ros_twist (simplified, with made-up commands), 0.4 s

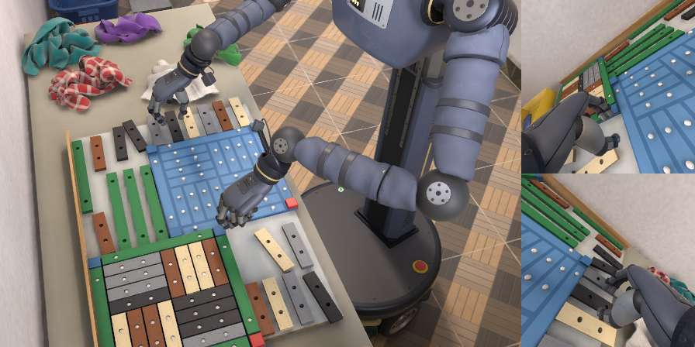R 460 -313 788, 3 0 -100, 96 -29 3, 32, tips 15 23 124, 24 71 125, 6 70 125, -10 40 66, -21 39 59. L 497 72 797, 0 -1 -100, -99 15 0, 34, tips 16 -23 124, 25 -71 125, 6 -71 125, -10 -40 66, -22 -39 60. Base. Camera 908 759 1810, -38 -56 -74, -83 56 0

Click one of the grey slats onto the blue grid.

right_twist: {linear: {x: 0.000, y: 0.000, z: 0.000}, angular: {x: 0.00, y: 0.00, z: 0.00}}
right_gripper: {position: 0.032}
right_thumb: {thumb_x: 0.000, thumb_y: 0.000, thumb_z: 0.000}
right_index: {index_x: 0.000, index_y: 0.000, index_z: 0.000}
right_middle: {middle_x: 0.000, middle_y: 0.000, middle_z: 0.000}
right_ring: {ring_x: 0.000, ring_y: 0.000, ring_z: 0.000}
right_little: {little_x: 0.000, little_y: 0.000, little_z: 0.000}
left_twist: {linear: {x: -0.033, y: 0.181, z: 0.024}, angular: {x: 0.00, y: 0.00, z: 0.00}}
left_gripper: {position: 0.034}
left_thumb: {thumb_x: 0.000, thumb_y: 0.000, thumb_z: 0.000}
left_index: {index_x: 0.000, index_y: 0.000, index_z: 0.000}
left_middle: {middle_x: 0.000, middle_y: 0.000, middle_z: 0.000}
left_ring: {ring_x: 0.000, ring_y: 0.000, ring_z: 0.000}
left_little: {little_x: 0.000, little_y: 0.000, little_z: 0.000}
cmd_vel: {linear: {x: 0.000, y: 0.000}, angular: {z: 0.000}}
